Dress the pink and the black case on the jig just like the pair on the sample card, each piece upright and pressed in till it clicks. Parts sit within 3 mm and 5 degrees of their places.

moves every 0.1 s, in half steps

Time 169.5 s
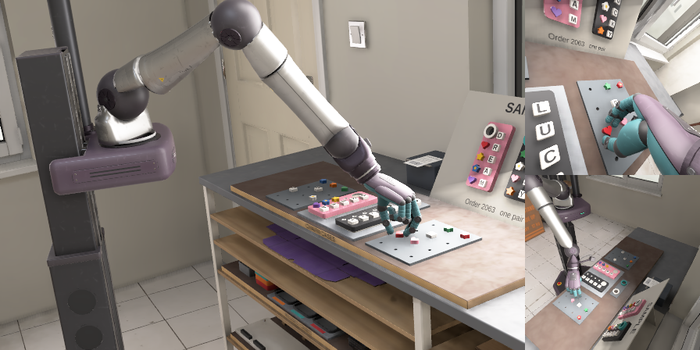C517 R560649613500600500593500464022t514528625i524565626m507565626r490540566l478539560e484528597

hold
hold
Rt501507500i500494500m500494500
hold
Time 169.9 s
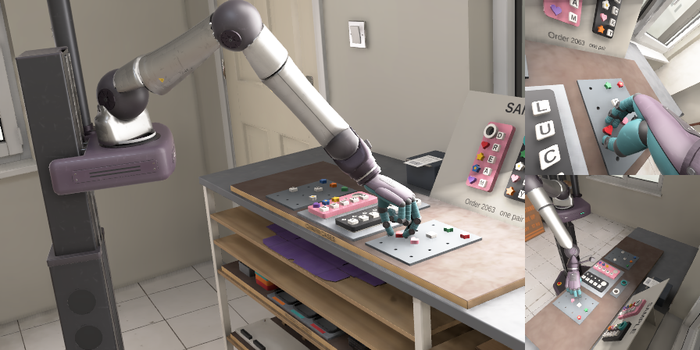C517 R560649613500600500593500464018t515529625i524562626m507562626r490540566l478539560e484528597

Rt501508499i500493499m500494499
Rt500509499i500493500m499499500
Rt500503499
Ri499494500
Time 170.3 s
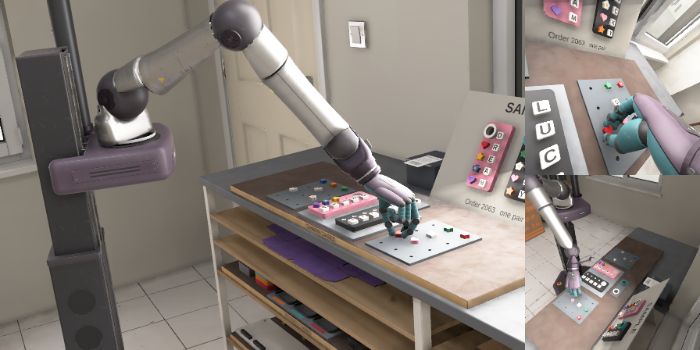C517 R560649613500600500593500464010t515533625i525556626m506560626r490540566l478539560e484528597

Rt501507498i499498499m500496499
Rt501512497i498497498m500495498r500500497l501501498
Rt502513497m500495498
Ri499495498r500500497l501500497
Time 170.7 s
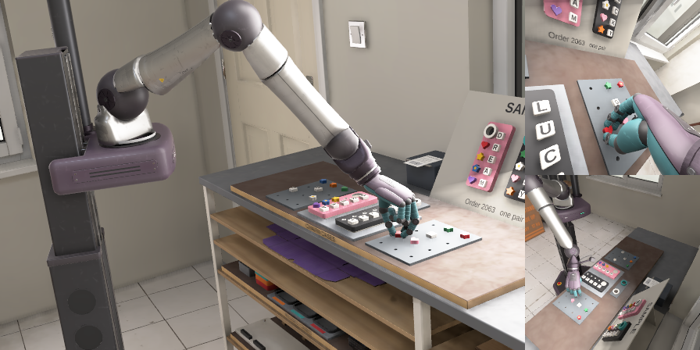C517 R560649613500600500593500464008t515534625i524556626m506559626r490540563l479540558e484528597

Rr500500497l501500498
Rt501511497r500500497l500500498
Rr500500497l500500498
hold
R498498498r500501497l500501498
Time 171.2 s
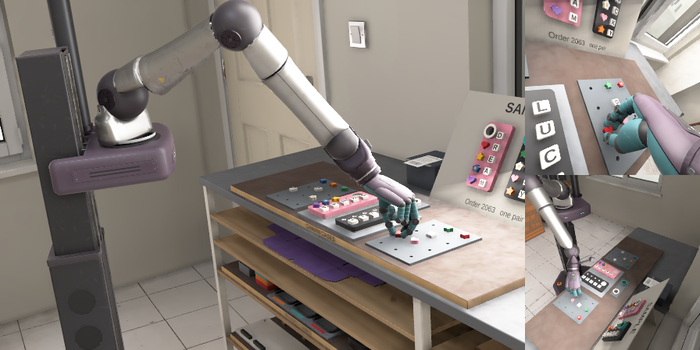C517 R560649613500600500593500464008t515534625i524556626m506559626r490540560l479540555e484528597

R498490498
R496472503r500501498l500501498e490480500
R494450513
R484442536m500495498r500501498l500501498
